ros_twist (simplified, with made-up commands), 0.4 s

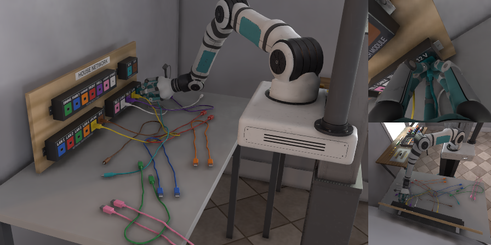R 713 -416 62, 94 7 -33, -33 -2 -94, 5, tips 0 -14 145, 14 -3 146, 6 8 146, -5 6 146, -8 -4 146. Base. Camera -9 1154 707, 29 -86 -41, -94 -33 3

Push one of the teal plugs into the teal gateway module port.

twist: {linear: {x: -0.010, y: 0.000, z: 0.000}, angular: {x: 0.00, y: 0.00, z: 0.00}}
gripper: {position: 0.028}
thumb: {thumb_x: 0.000, thumb_y: -0.017, thumb_z: 0.015}
index: {index_x: 0.020, index_y: -0.005, index_z: 0.026}
middle: {middle_x: 0.012, middle_y: 0.018, middle_z: 0.028}
ring: {ring_x: -0.014, ring_y: 0.017, ring_z: 0.029}
little: {little_x: -0.022, little_y: -0.009, little_z: 0.027}
cmd_vel: {linear: {x: 0.000, y: 0.000}, angular: {z: 0.000}}
